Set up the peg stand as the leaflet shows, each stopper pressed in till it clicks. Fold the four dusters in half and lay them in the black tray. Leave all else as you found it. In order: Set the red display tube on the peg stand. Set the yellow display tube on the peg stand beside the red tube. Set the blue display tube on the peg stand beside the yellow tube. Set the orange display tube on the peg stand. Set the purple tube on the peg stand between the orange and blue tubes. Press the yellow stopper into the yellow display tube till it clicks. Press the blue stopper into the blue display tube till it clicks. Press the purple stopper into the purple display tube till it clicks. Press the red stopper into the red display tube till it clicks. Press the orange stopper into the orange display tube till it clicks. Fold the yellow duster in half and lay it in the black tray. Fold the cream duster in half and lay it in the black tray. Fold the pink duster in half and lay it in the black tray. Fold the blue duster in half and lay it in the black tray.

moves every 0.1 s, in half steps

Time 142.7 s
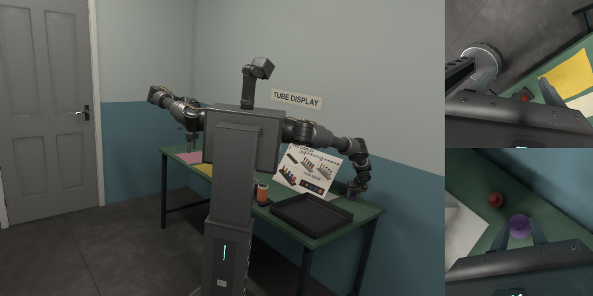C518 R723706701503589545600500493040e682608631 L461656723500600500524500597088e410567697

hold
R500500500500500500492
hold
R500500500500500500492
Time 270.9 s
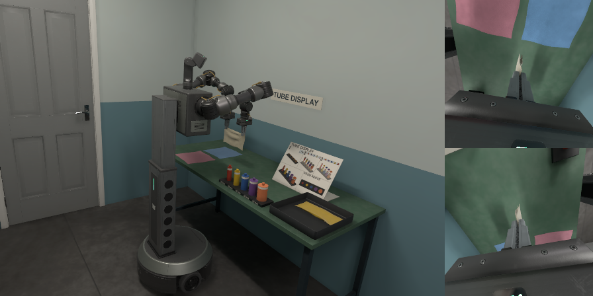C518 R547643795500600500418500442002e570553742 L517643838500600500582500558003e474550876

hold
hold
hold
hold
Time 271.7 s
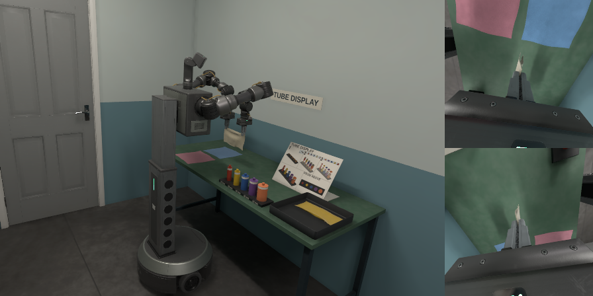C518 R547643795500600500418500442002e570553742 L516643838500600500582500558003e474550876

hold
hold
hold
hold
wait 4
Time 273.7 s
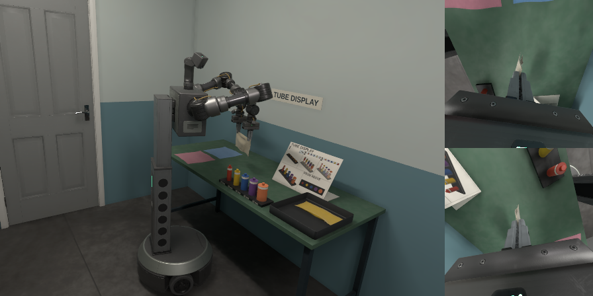C518 R556643760500600500405500469002e564553706 L540643810500600500595500531003e508550860

R500500496500502500500 B500500428
B500500424
R499500497 B500500420
B500500419
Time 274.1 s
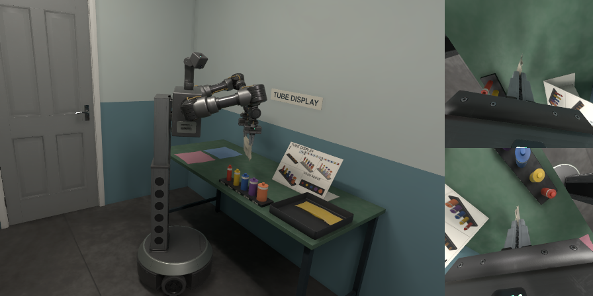C518 R556643733500600500400500491002e552553680 L551643786500600500600500509003e531550842

B500500416
L498498499500502500500 B500500414
B500500411
B500500412
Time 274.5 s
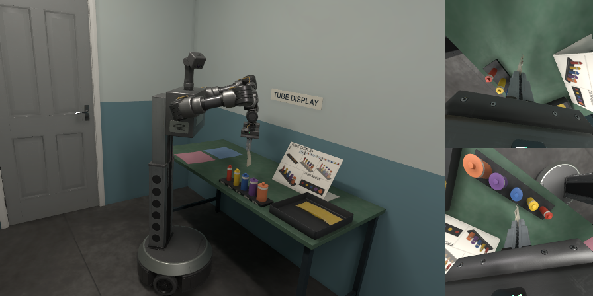C518 R549643704499600500401499516002e532553653 L557643756500600500599500484003e552550816

L500500500 B500500410
B500500410
B500500411
B500500413
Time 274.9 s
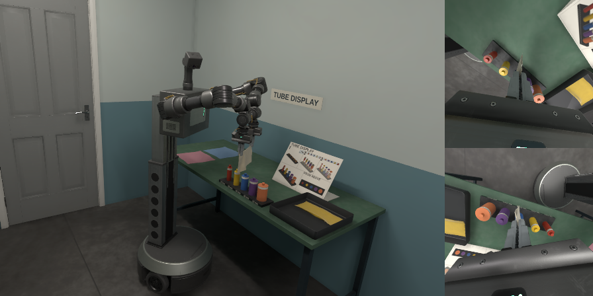C518 R537643680500600500407499538002e505553632 L557643728500600500592500462003e566550784

B500500414
B500500416
B500500418
B500500421
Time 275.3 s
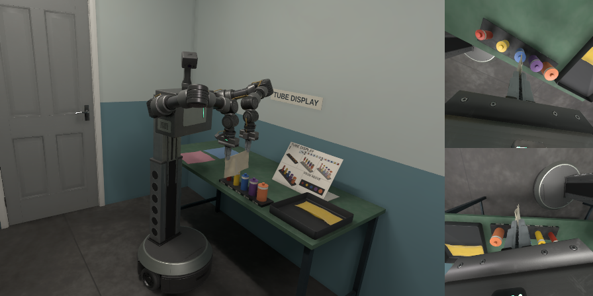C518 R515643655500600500421499561002e475553619 L547643697500600500579500438003e571550752

B500500426
B500500430
B500500434
B500500438
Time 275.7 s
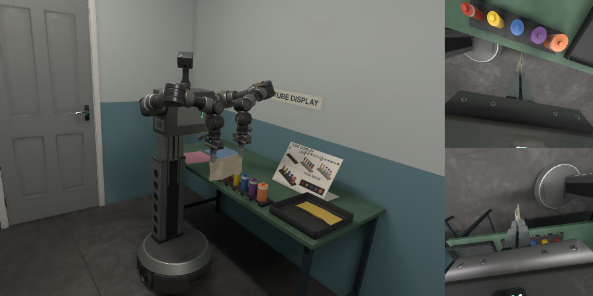C518 R495643642500600500435500576002e448553614 L535643676500600500565500424003e569550725

B500500444
L501500503 B500500450
B500500456
R501500503 B500500462
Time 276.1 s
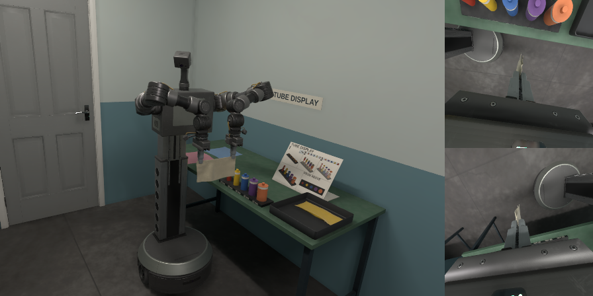C518 R480643634500600501446500584002e428553614 L524643663500600500554500416003e565550705

B500500468
R502500501 L501500503500498500500 B500500474
B500500481
B500500488
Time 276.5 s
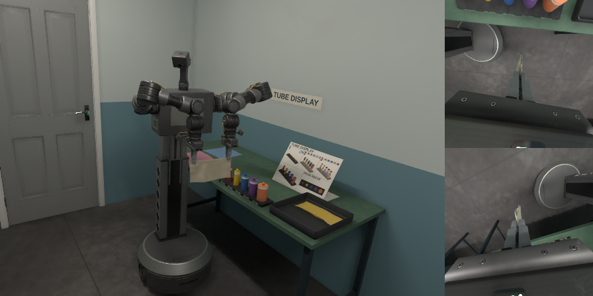C518 R472643632500600500452500588002e418553615 L518643657500600500549500413003e561550695

R502498501 L503500503
hold
hold
hold
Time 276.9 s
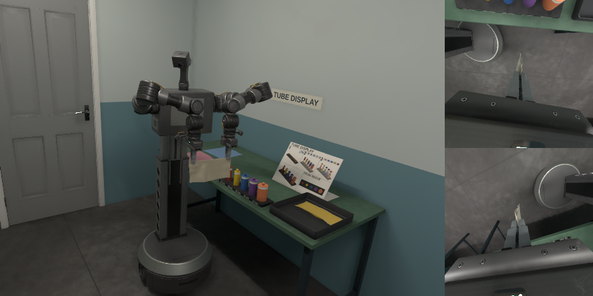C518 R472643632500600500453500588002e417553615 L518643657500600500548500412003e561551694

hold
R498500499
hold
hold
hold
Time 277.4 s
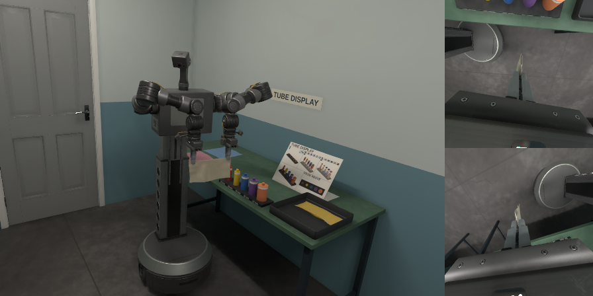C518 R472643632500600500452500588002e417553615 L518643657500600500548500412003e561551695

B502500500
B507500500
B512500499
B518500499
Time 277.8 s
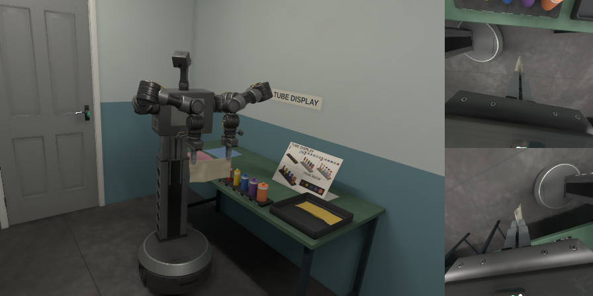C518 R473643631500600500452500588002e418553613 L519643656500600500548500412003e562551692

B523500499
B529500499
B534500498
B539500498
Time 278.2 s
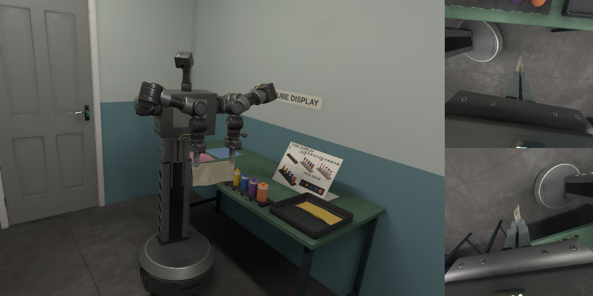C518 R477643621500600500453500588002e423553603 L523643647500600500548500412003e567551682

B543500498
B548500498
B552500497
B555500497
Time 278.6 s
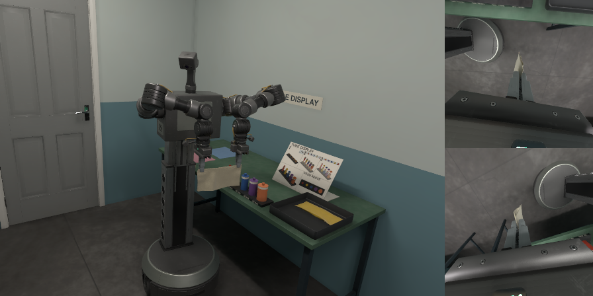C518 R486643602500600500453500588002e431553586 L533643628500600500547500412003e576551664

B560500497
B564500497
B565500496
B568500496
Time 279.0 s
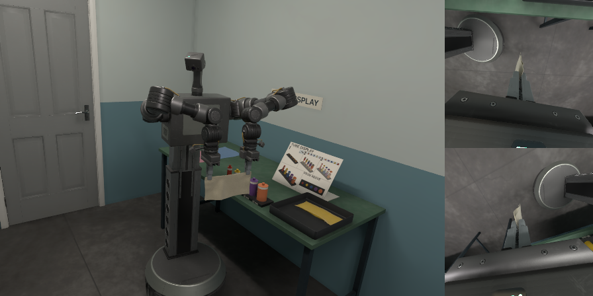C518 R497643579500600500454500589002e442553564 L544643604500600500546500411003e587551640

B570500497
B572500497
B574499496
B575499496
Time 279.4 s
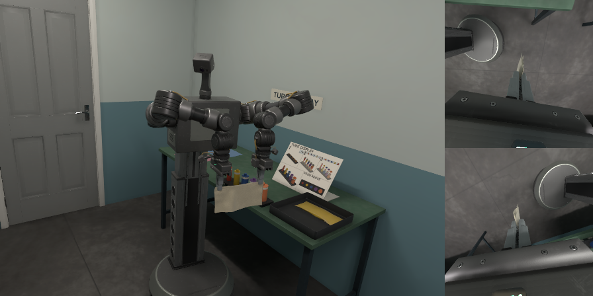C518 R510643553500600500455500589002e454553538 L556643577500600500546500411003e600551613

B576500497
B577500499
B577500497
B575500496
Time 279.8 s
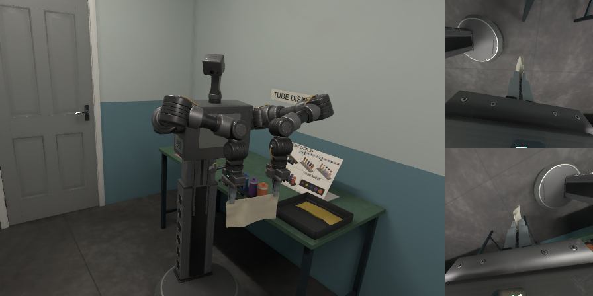C518 R521643527500600500456500590002e467553509 L568643551500600500545500411003e614551583

B573500496
B573499496
B572499496
B569500498
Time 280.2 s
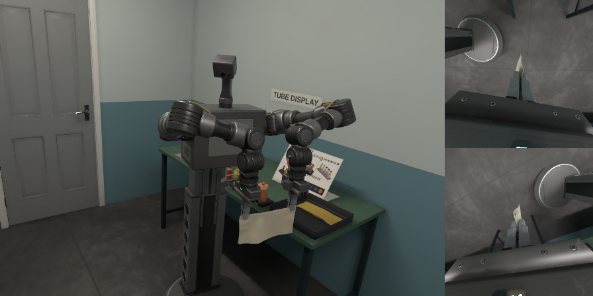C518 R534643496500600500457500590002e479553483 L582643520500600500544500410003e626551555

B567500499
B564500498
B561500497
B556500497
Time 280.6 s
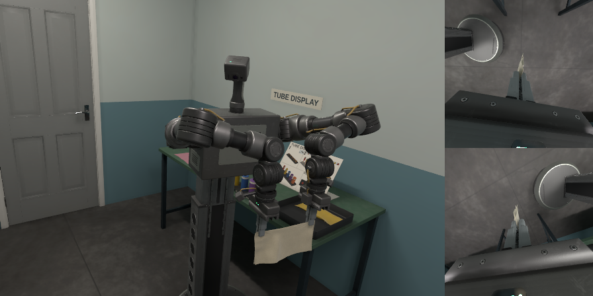C518 R546643472500600501457499590002e490553458 L593643495500600500543500410003e638551530

B553500497
B549500497
B545500498
B540500498
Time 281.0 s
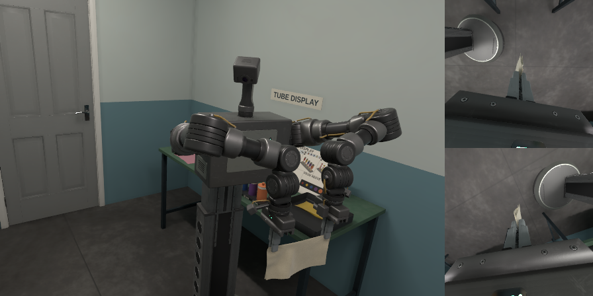C518 R553643453500600501458499591002e498553440 L601643476500600500543500410003e646551510

B536500498
B530500498
B525500499
B520500499
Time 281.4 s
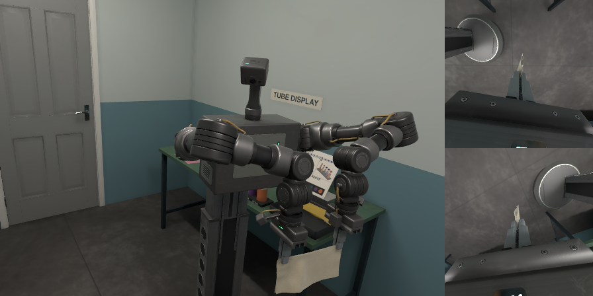C518 R558643441500600501458499591002e502553428 L606643463500600500542500409003e651551498

B514500500
B508500500
hold
hold
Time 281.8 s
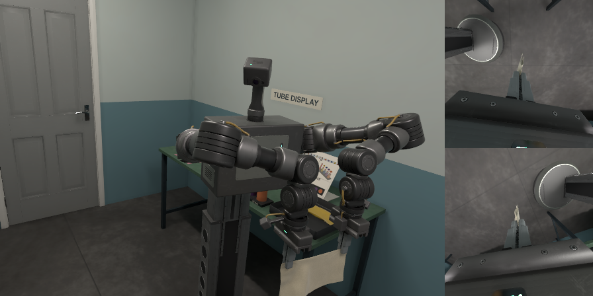C518 R560643437500600501459499591002e504553425 L608643459500600500542500409003e653551494

hold
hold
hold
hold
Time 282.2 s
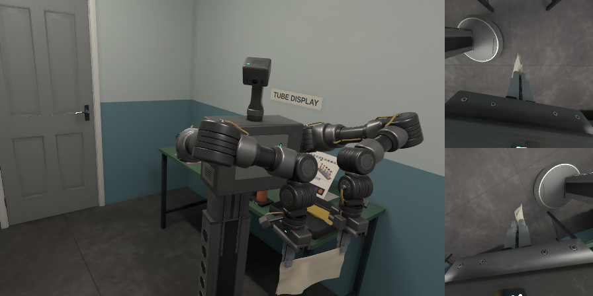C518 R560643437500600500459500591002e504553425 L607643460500600500542500409003e653551494

hold
B501500502
B500500506
B500500513
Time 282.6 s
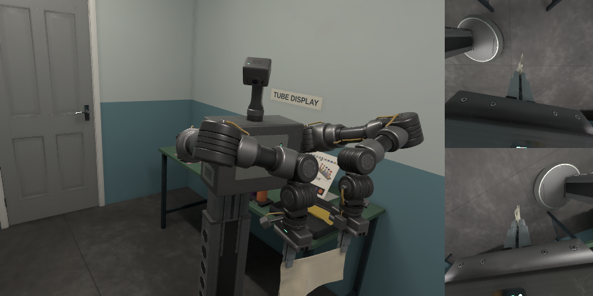C518 R560643437500600500458500591002e505553424 L608643460500600500543500410003e653551495

B500500520
B500500527
R504500502 B500500532
B500500538
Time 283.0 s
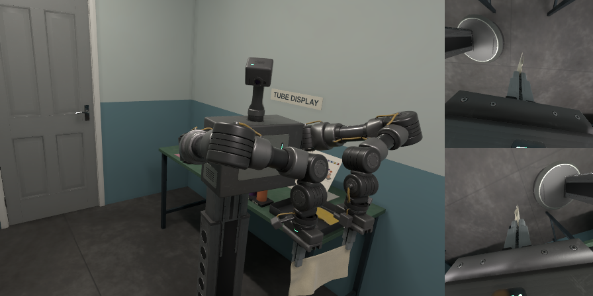C518 R569643440500600500452500588002e514553423 L615643466500600500549500413003e657551504

L501500503 B500500544
B500500549
B500500555
B500500560
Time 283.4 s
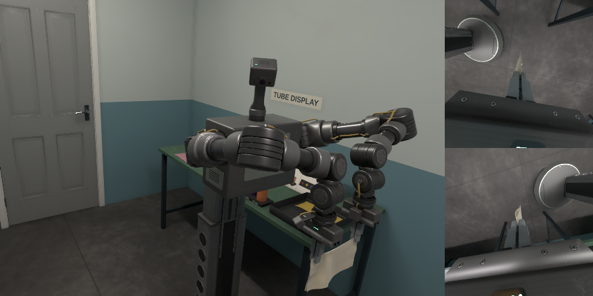C518 R584643446500600500440500580002e533553422 L626643478500600500560500420003e663551521

B500500565
R501498503 L501498503 B500500568
B500500572
B500500576
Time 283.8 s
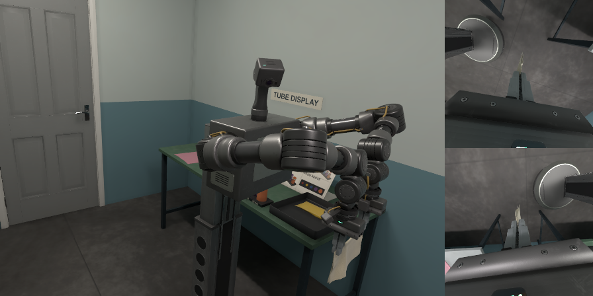C518 R605643458500600500426499567002e558553424 L639643498500600500575500434003e667550547

L499500502 B500500580
L501500503 B500500582
B500500586
R499500502 B500500586
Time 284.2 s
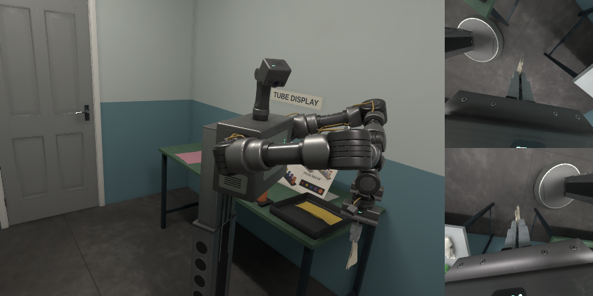C518 R626643478500600500412499548002e589553434 L650643525500600500588500453003e665551579

B500500588
B500500589
B500500589
B500500589
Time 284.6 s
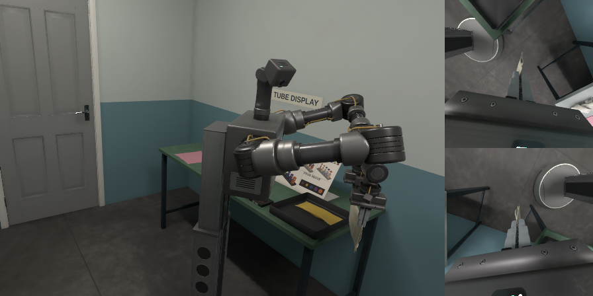C518 R642643504499600500403499524002e617553452 L653643555500600500597500477003e654551612

B500500589
B500500590
B500500587
B500500586
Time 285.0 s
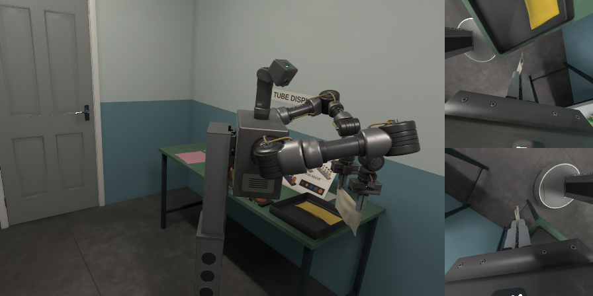C518 R651643533499600500400499498002e640553477 L649643586500600500600500502003e636551641

B500500584
B500500582
B500500578
B500500576
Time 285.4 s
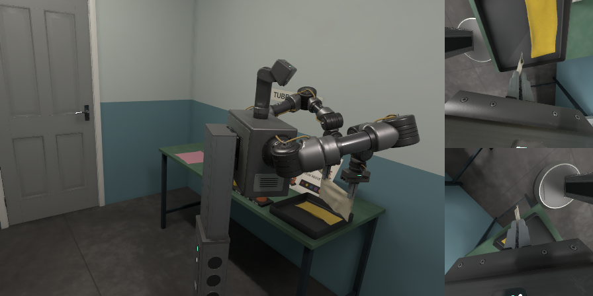C518 R653643562499600500403499475002e656553505 L639643612500600500597500526003e613551663

B500500571
B500500566
B500500562
B500500557
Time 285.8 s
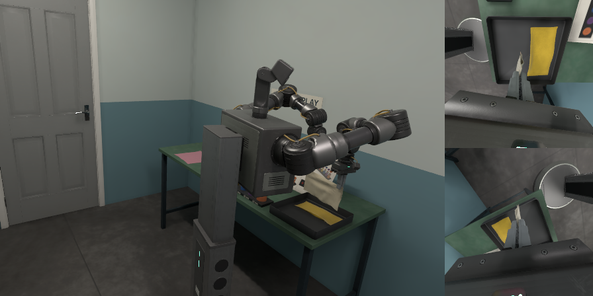C518 R650643583500600500409499459002e663553529 L627643630500600500591500542003e590551676

B500500551
R501500498 L501500498 B500500545
B500500540
B500500534
